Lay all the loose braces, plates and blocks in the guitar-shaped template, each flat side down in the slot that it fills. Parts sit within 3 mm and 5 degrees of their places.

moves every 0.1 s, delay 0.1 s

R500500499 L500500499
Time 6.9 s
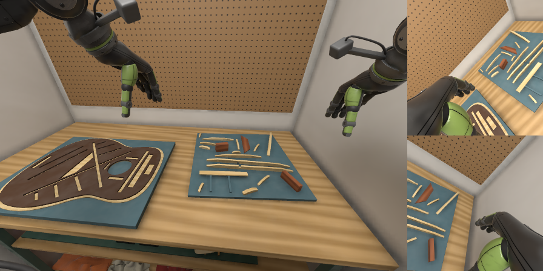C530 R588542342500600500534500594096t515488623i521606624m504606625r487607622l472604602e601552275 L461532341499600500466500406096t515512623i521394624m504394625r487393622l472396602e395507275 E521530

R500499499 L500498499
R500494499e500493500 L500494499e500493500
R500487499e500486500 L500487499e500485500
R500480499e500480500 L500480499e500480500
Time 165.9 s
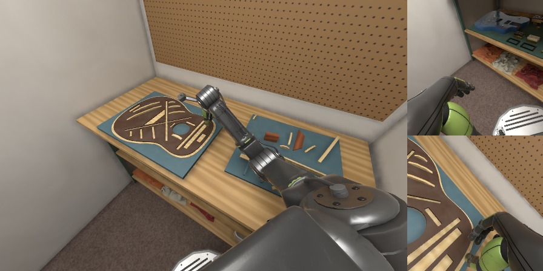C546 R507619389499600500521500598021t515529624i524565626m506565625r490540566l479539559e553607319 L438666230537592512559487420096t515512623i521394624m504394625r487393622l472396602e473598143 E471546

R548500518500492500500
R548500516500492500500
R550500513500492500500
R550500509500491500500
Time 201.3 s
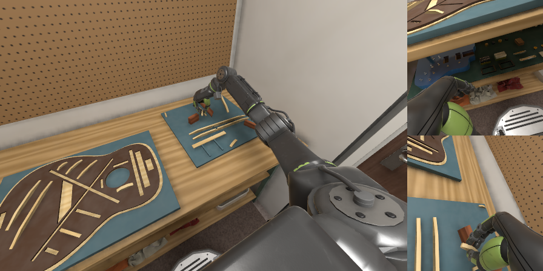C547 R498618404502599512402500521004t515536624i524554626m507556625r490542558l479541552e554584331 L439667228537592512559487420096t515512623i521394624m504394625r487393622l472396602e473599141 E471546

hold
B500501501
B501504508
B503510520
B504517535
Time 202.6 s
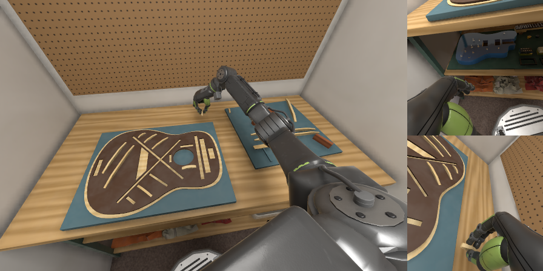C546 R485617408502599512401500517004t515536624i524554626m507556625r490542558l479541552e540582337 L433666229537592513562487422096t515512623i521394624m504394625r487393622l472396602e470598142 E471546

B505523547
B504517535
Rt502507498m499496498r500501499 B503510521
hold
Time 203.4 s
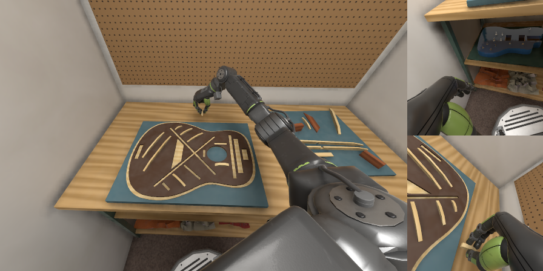C546 R498616407503599512402500522004t515536624i524554626m506556625r490542557l479541552e553581333 L437664231537592511558487419096t515512623i521394624m504394625r487393622l472396602e470596144 E471546

hold
hold
R501501491499499500500
R501500481497498501500
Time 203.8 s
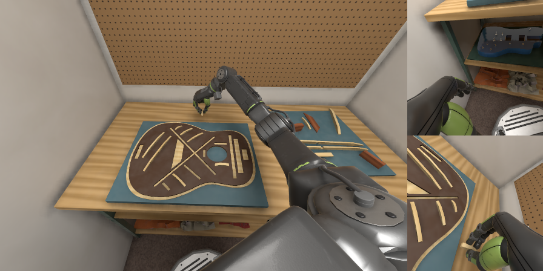C546 R498616407503599512402500522004t515536624i524554626m506556625r490542557l479541552e554581334 L437664231537592511558487419096t515512623i521394624m504394625r487393622l472396602e470596144 E471546

R501500470496497501500
R501500462495496501500
R502501454493496501500
R502501450492496502500
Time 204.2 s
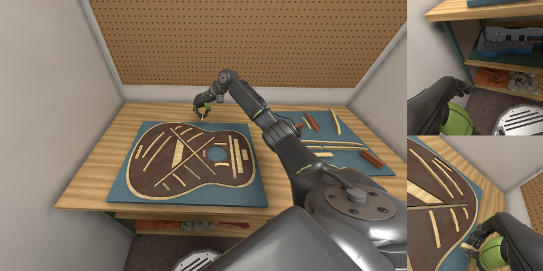C546 R498615393501600506401500517004t515536624i524554626m506556625r490542557l479541552e564588328 L437664231537592511558487419096t515512623i521394624m504394625r487393622l472396602e470596144 E471546

R502502449492495502500
R502503449492495502500
R501507449492495501500
R502512451492495501500
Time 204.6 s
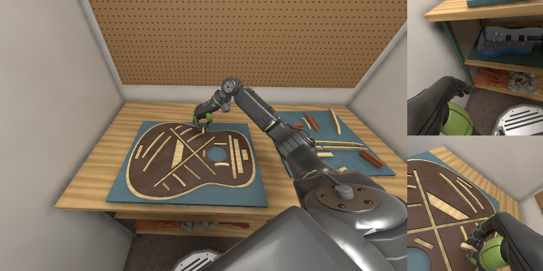C546 R499616374498600496401498511004t515536624i524554626m506556625r490542557l479541552e572592323 L437664231537592511558487419096t515512623i521394624m504394625r487393622l472396602e470596144 E471546

R501519462493496501500
R501524474495497501500
R500523486497498500500
R500517495
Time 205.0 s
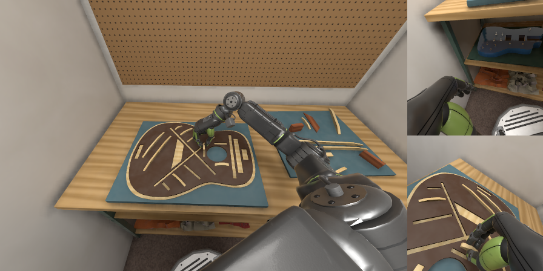C546 R500625356497599487400498505004t515536624i524554626m506556625r490542557l479541552e580598316 L437664232537592511558487419096t515512623i521394624m504394625r487393622l472396602e470596144 E471546

R499510499499500500500
hold
hold
hold
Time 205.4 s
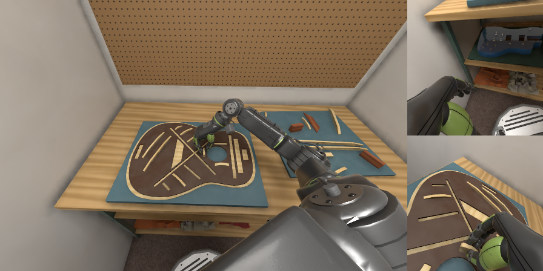C546 R500628355497599486400498505004t515536624i524554626m506556625r490542557l479541552e579599315 L437664231537592511558487419096t515512623i521394624m504394625r487393622l472396602e470596144 E471546

R500501499506501500500
R500502499512503500500
R501503498515504500500
R500503498515503501500
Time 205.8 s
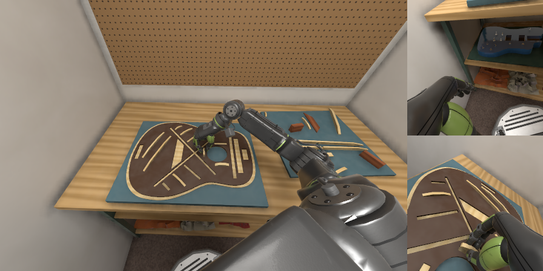C546 R500628355497600498400497508004t515536624i524554626m506556625r490542557l479541552e584599312 L437664231537592511558487419096t515512623i521394624m504394625r487393622l472396602e470596144 E471546

R500503499515503501500
R500503499514503501500
R499503499509502500500
R500505500
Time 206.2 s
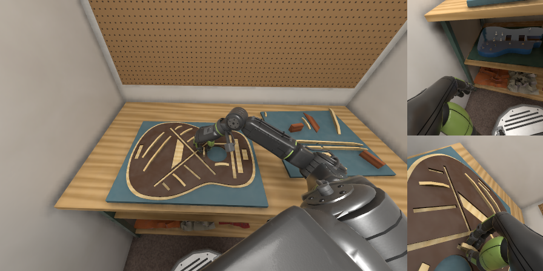C546 R500629356496598517401495511004t515536624i524554626m506556625r490542557l479541552e588599309 L437664231537592512558487419096t515512623i521394624m504394625r487393622l472396602e470596144 E471546

R499505500501503500500
R499505500502504500500
R500503499503497500500t500507498m500497499
R500502498503491500500
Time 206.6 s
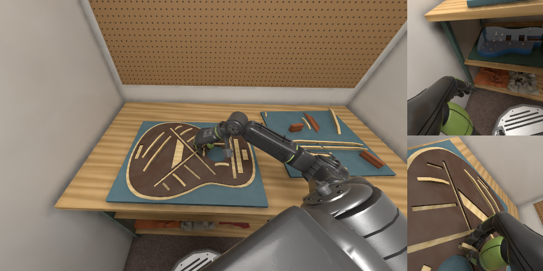C546 R500631356497598522401494514004t515536624i524554626m506556625r490542557l479541552e589600307 L437664231537592511558487419096t515512623i521394624m504394625r487393622l472396602e470596144 E471546

R500503499503498500500
R499503499502508500500
R499501497503505500500
R499502496505498500500
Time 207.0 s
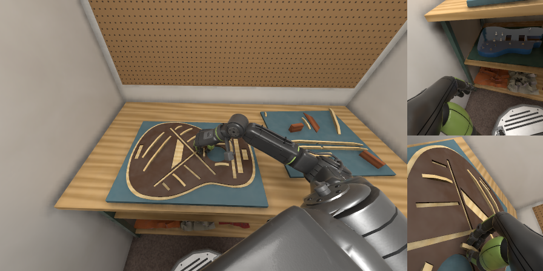C546 R500631355498597526401494515004t515535624i524553625m506556625r490542557l479541552e590600306 L437664231537592512558487419096t515512623i521394624m504394625r487393622l472396602e470596144 E471546

R499502498501495500500
R500502500496495500500
R500502501495501500500
R500502501497506500500
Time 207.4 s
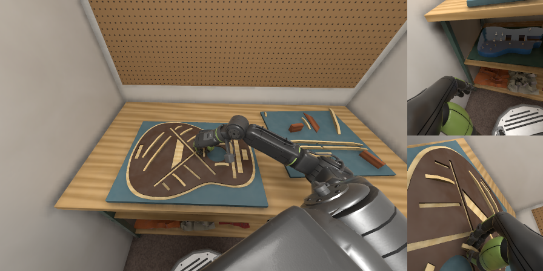C546 R500631355496597526401494509004t514535624i524553625m506556625r490542557l479541552e590599307 L437664232537592512558487419096t515512623i521394624m504394625r487393622l472396602e470596144 E471546

R500501501498503500500
R500501501498498500500
hold
hold
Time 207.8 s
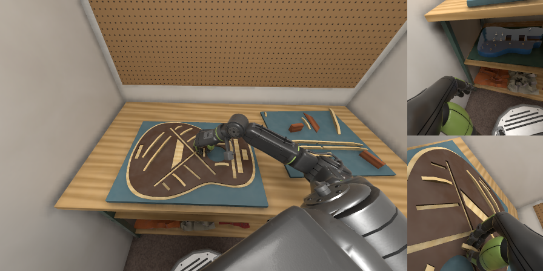C546 R500631355497597523401494512004t514535624i524553625m506556625r490542557l479541552e590600307 L437664232537592512558487419096t515512623i521394624m504394625r487393622l472396602e470596144 E471546

Rt502508498
hold
R500502501
hold
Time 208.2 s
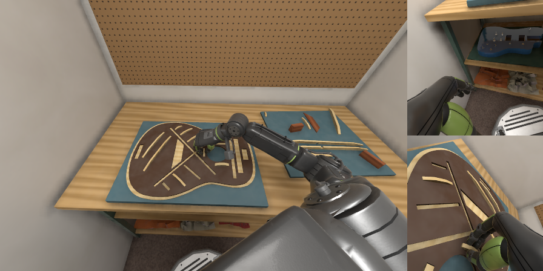C546 R500631355496597522401494511004t515535624i524553625m506556625r490542557l479541552e590599307 L437664231537592512558487419096t515512623i521394624m504394625r487393622l472396602e470596144 E471546

hold
R500503500t501506498i499497499m500498498
Rt500502500i500499500m500499500
Rt500499500i500501500m500501500
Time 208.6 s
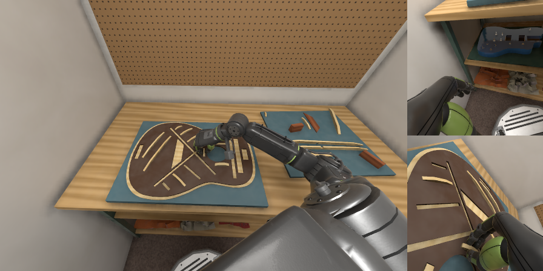C546 R500631355496597522401493511004t515535624i524553625m506556625r490542557l479541552e590599307 L437664232537592512558487419096t515512623i521394624m504394625r487393622l472396602e470597144 E471546

Rt500497500i500504500m500503500
Rt500495500i500506500m500505500
Rt501494499i501511500m500506500r500499504l500499503
Rt501498500i500512501
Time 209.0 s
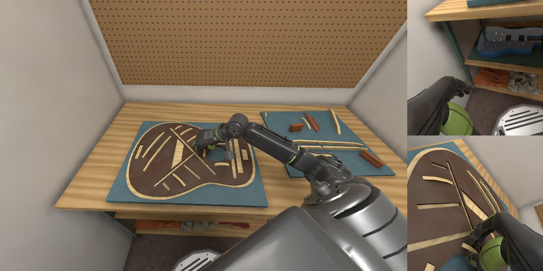C546 R500631355496597522401494511012t514531625i523556624m506560625r490542557l479541552e590599307 L437664232537592512558487419096t515512623i521394624m504394625r487393622l472396602e470596144 E471546

Ri500511501
Ri500508501r500500502l500500502
R499500501t500501500r500500502
R499498501r500500502l500500502
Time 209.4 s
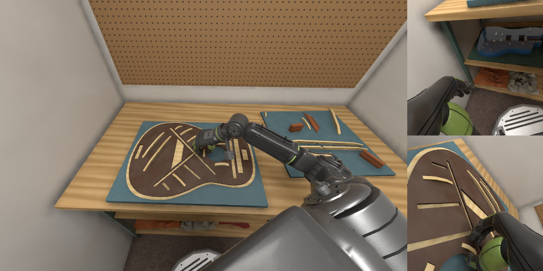C546 R500631355496597522401494511020t515530625i523566625m506563625r490541562l478540556e590599307 L437664232537592512558487419096t515512623i521394624m504394625r487393622l472396602e470596144 E471546

R499493500i500500501r500500502
R500490500i500496500r500500502l500500502
R500493500i500495500
Rr500499501
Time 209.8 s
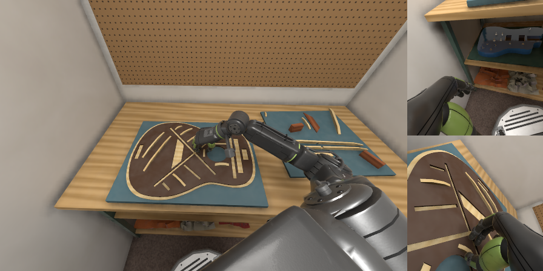C546 R500628355496597523401494511020t515530624i524566626m506563625r490541564l478540558e590599308 L437664231537592512558487419096t515512623i521394624m504394625r487393622l472396602e470596144 E471546

Ri500498500r500499501l501499501
Rr500499501
R500499500t500498500i500502500m500503500
R502492500
R506483500499501499500
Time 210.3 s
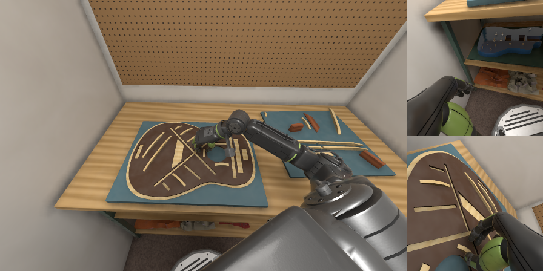C546 R500628355496597522401494511019t515530624i524564626m506564625r490540566l479539559e590598308 L437664231537592512558487419096t515512623i521394624m504394625r487393622l472396602e470596144 E471546

R517479500499504499500t500499500
R529479501499507500500
R542485504498509500500
R549491509497509500500
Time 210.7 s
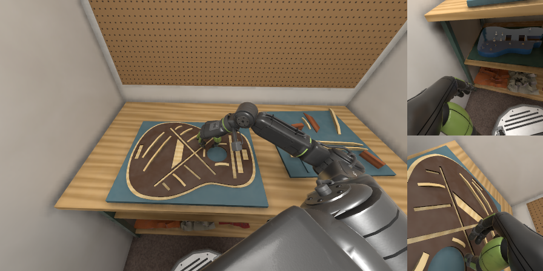C546 R510618356498598521402494519023t515528624i524566626m506566625r490540566l479539559e600588305 L437664231537592512558487419096t515512623i521394624m504394625r487393622l472396602e470596144 E471546

R551496514497510499500
R550499518498510499500
R548500520498510500500e519478482
R548500522498510500500e510498483
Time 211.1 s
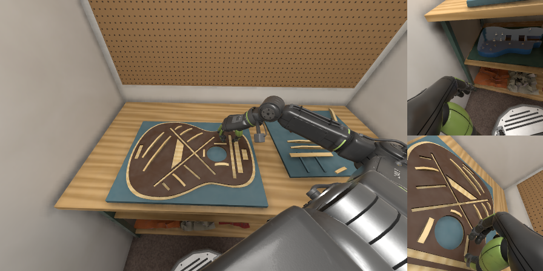C546 R530616361501598518405495532023t515528624i524566626m506566625r490540566l479539559e610575299 L437664232537592512558487419096t515512623i521394624m504394625r487393622l472396602e470596144 E471546

R549501522498510499500
R550501521498510499500
R551501518498510500500
R553501515498510500500
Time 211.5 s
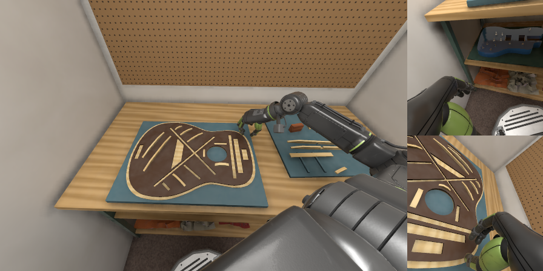C546 R552616370503599515411496546023t515528624i524566626m506566625r490540566l479539559e614578292 L437664231537592511558487419096t515512623i521394624m504394625r487393622l472396602e470596144 E471546

R553501509497511500500
R553500503497511499500
R553500495498511499500
R552501488498511500500e503511478
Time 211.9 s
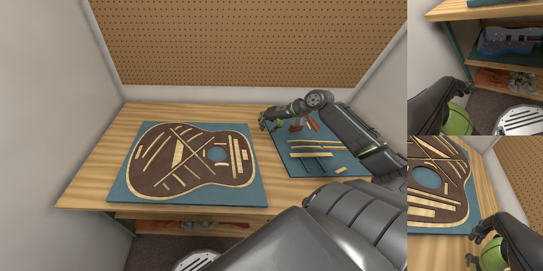C546 R578616373504599510421497561023t515528624i524566626m506566625r490540566l479539559e614584284 L437664231537592512558487419096t515512623i521394624m504394625r487393622l472396602e470596144 E471546

R550501481498511500500e503510475
R548501477497511500500
R546501473497510500500
R545501470498510500500
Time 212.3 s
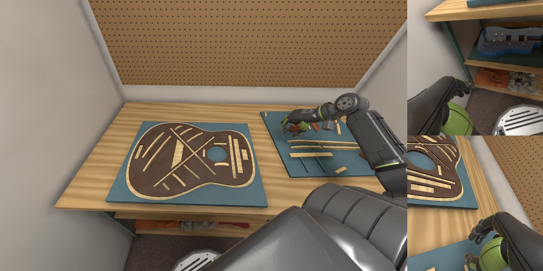C546 R598616366504600507430497572023t515528624i524566626m506566625r490540566l479539559e615588276 L437664231537592512558487419096t515512623i521394624m504394625r487393622l472396602e470596144 E471546

R544501468498510500500
R543502468497510501500
R544502469497510501500e501501478
R545502471498510501500
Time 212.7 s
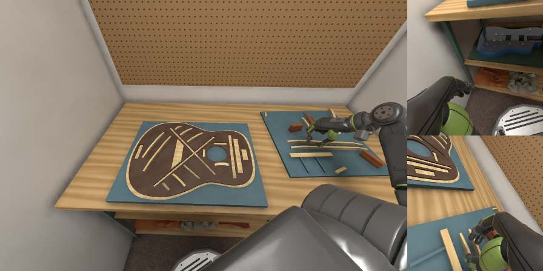C546 R617616352503600504442498581023t515528624i524566626m506566625r490540566l479539559e615592265 L437664232537592512558487419096t515512623i521394624m504394625r487393622l472396602e470597144 E471546

R546503474498510501500
R547505478498510501500
R542509484498509501500
R534513491498507500500
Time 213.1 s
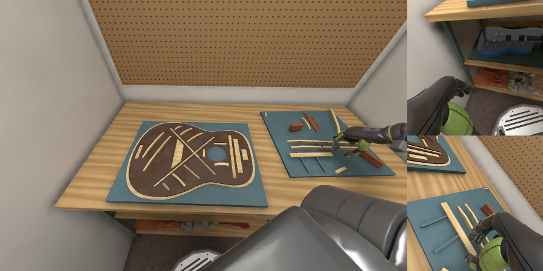C546 R638617340501600502455499589023t515528624i524566626m506566625r490540566l479539559e615591259 L437664232537592512558487419096t515512623i521394624m504394625r487393622l472396602e470596144 E471546

R520516496499505500500
R507515499
R501510500
hold
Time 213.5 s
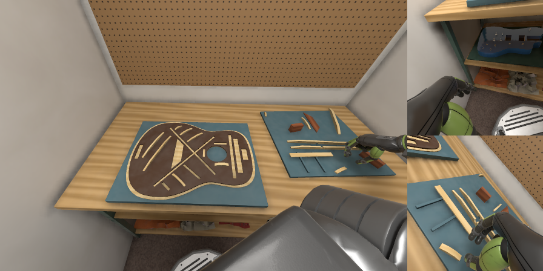C546 R648623337499600500462499592023t515528624i524566626m506566625r490540566l479539559e615590259 L437664232537592512558487419096t515512623i521394624m504394625r487393622l472396602e470596144 E471546

hold
hold
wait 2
R497499501
hold
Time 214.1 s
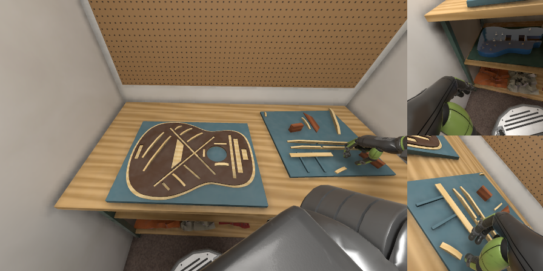C546 R648624337500600500462500592023t515528624i524566626m506566625r490540566l479539559e615591259 L437664232537592512558487419096t515512623i521394624m504394625r487393622l472396602e470596144 E471546

hold
hold
R496506497
R493512494500501500500
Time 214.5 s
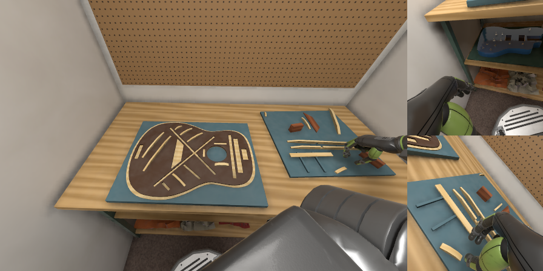C546 R647624337500600500462500592023t515528624i524566626m506566625r490540566l479539559e615591259 L437664232537592512558487419096t515512623i521394624m504394625r487393622l472396602e470596144 E471546

R492517494500502500500
R492518495500502500500
R495519497
R498518499
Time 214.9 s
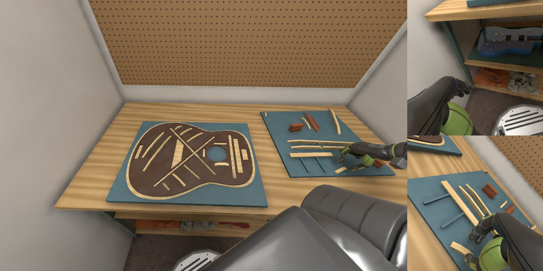C546 R644631334500600500464500593023t515528624i524566626m506566625r490540566l479539559e613595255 L437664232537592512558487419096t515512623i521394624m504394625r487393622l472396602e470596144 E471546

R499515500
R499511501
R499506501
hold
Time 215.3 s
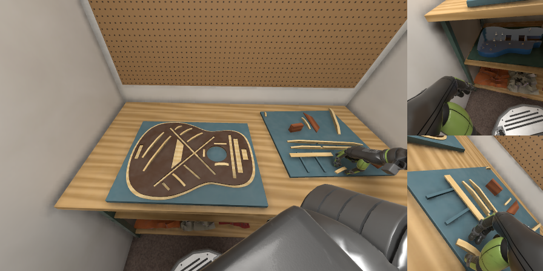C546 R644636334500600500464500593023t515528624i524566626m506566625r490540566l479539559e611597255 L437664232537592512558487419096t515512623i521394624m504394625r487393622l472396602e470596144 E471546

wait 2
Rt500505500i500494500m500496500
hold
Rt500505500i500493499m500495500
Rt500504500i500493499m500495500
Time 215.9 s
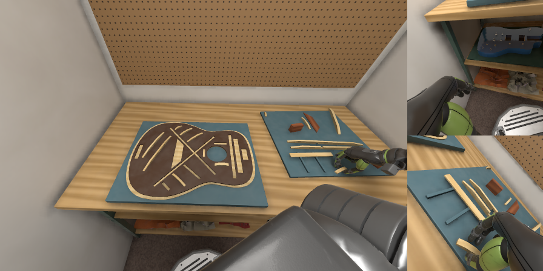C546 R644637334500600500464500593014t515532624i524561626m506563625r490540566l479539559e611597255 L437664232537592512558487419096t515512623i521394624m504394625r487393622l472396602e470596144 E471546

Rt500504500m500495500
Rt500499500i500499500m500495500
Rt500504499i499499500m500499500
Rt501509497i499497499m500498498r500500498l500500498
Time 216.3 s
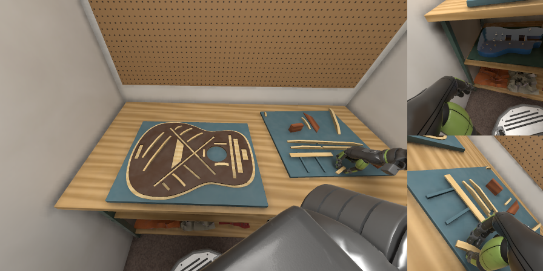C546 R644637334500600500464500593010t515532625i524557625m506558626r490540566l479539559e611597255 L437664232537592512558487419096t515512623i521394624m504394625r487393622l472396602e470596144 E471546

Rm500499498r500500497
Rt500509498i499496499m500497499r500500497l501500497
Rr500500497
Rt501507498i499495498m500496498r500500497l501501498
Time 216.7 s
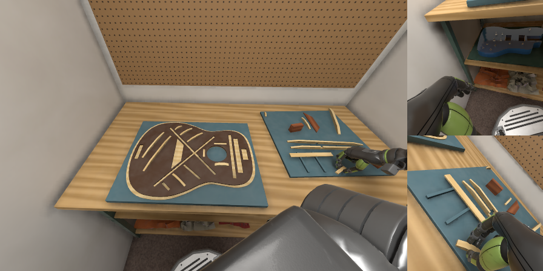C546 R644637334500600500464500593008t515535624i524557626m506559625r490540563l479539557e611597255 L437664232537592512558487419096t515512623i521394624m504394625r487393622l472396602e470596144 E471546

Rr500500497l500500498
hold
Rt501508498m499497499r500501498l500500498
hold
